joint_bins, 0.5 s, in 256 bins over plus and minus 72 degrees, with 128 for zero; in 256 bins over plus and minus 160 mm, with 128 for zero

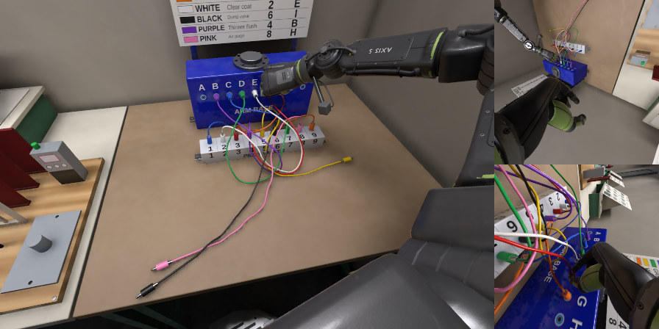R joints -56 121 37 87 -28 19 70, 614 -362 134, 69 -19 -70, 25 97 -1, 1, tips 16 35 124, 16 56 125, 7 45 62, -10 43 55, -22 42 51. L joints 133 11 -121 23 -33 89 53, 634 165 483, 81 2 -59, 38 75 54, 14, tips 15 -26 124, 15 -68 126, 6 -43 74, -10 -40 66, -21 -39 60. Torso joints 389. Base. Head -26 49. Camera 92 -36 505, 59 -29 -75, -44 -90 0

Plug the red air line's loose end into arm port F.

122 130 134 119 132 133 124 1 129 131 126 129 124 126 128 128 128 128 128 128 128 128 128 127 127 128 126 128 129 127 37 128 128 128 128 128 128 128 128 128 128 128 128 128 128 128 128 128 128 128 128 128
